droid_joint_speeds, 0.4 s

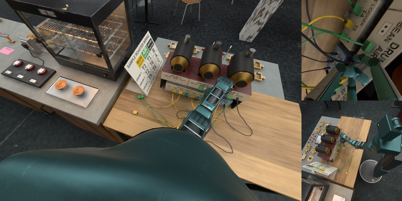R joints 22 40 57 0 -97 -21, 647 -191 147, 64 -1 -76, 76 -1 64, 21, tips 0 30 107, 11 7 153, -11 7 153. Torso joints 834. Base. Head 19 60. Camera 89 22 852, 47 16 -87, 33 -94 0

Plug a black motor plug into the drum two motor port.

[-0.01, 0.07, -0.14, 0.00, 0.07, 0.01, 0.96, 0.000, -0.003, -0.005, 0.000, 0.000, 0.000, 0.000, 0.000, 0.000, 0.000, 0.000, 0.000, 0.000, 0.00, 0.00]
